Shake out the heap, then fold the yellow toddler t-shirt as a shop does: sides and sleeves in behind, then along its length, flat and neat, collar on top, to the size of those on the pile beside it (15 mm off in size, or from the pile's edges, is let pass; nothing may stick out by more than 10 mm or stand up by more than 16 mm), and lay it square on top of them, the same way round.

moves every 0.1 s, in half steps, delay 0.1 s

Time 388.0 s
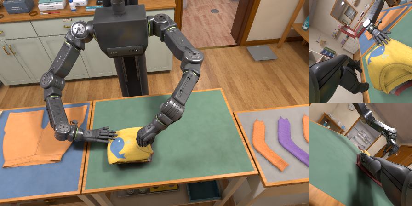C550 R425719378545589501589455502025t547587562i522621582m504629585r485622582l466603572e356676441 L480683353492597479595514528019t513483604i513439605m505463562r492466556l482467550e534643435

R502452501501500507500
R505444503
R510454503500498504500i500501499m500498502r499500500
R529472505499496502500i500503497m499503497r500503497
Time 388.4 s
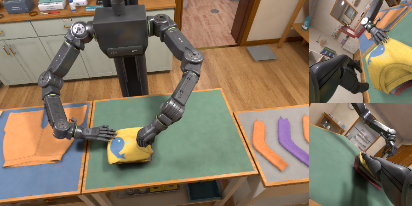C550 R425713378542591502591458502021t547587562i522617585m504624590r485618585l466603572e354673441 L480684353492598479595514528019t513483604i513439605m505463562r492466556l482467550e534643435

R552484506m499505495
R580492508500496500500
R599496512500496500500r500501499e549504470
R584496510
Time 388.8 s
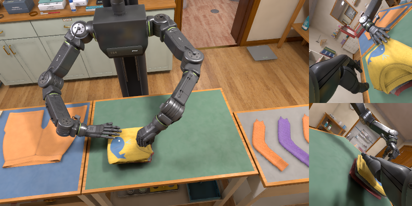C550 R432710379542591502591458504024t547587562i522620582m504628586r485621582l466603572e357673438 L480683353492598479595514528019t513483604i513439605m505463562r492466556l482467550e534643435

R549496507
hold
hold
hold
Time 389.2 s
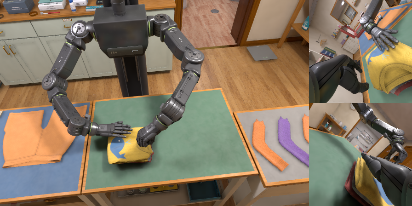C550 R443709380541591503591458505025t547587562i522620582m503629586r485622582l466603572e362673435 L481684353492597479595514528019t513483604i513439605m505463562r492466556l482467550e534643435

hold
hold
R501500503
R501504503
R501510503500498500500
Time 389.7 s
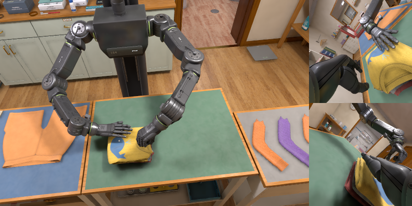C550 R443710380542591503591458505025t547587562i522620582m503629586r485622582l466603572e362673435 L480684353492598479595514528019t513483604i513439605m505463562r492466556l482467550e534643435

R501512503
R499514502
R499514502
R501514503498500499500
